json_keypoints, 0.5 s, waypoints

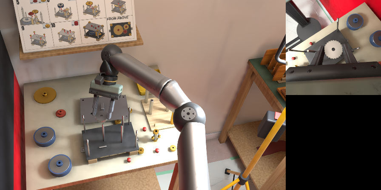R 589 152 184, -50 27 -82, 48 88 0, 46. Base. Camera -130 236 1100, 63 -21 -74, -25 -97 6
{"arm": {"points": [649.2, 119.3, 282.6, 573.6, 123.0, 183.8, 605.0, 181.2, 184.1]}, "base": [0.0, 0.0, 0.000]}

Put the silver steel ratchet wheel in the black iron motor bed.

{"arm": {"points": [632.4, 129.6, 276.5, 558.3, 126.8, 178.0, 577.5, 179.6, 178.1]}}
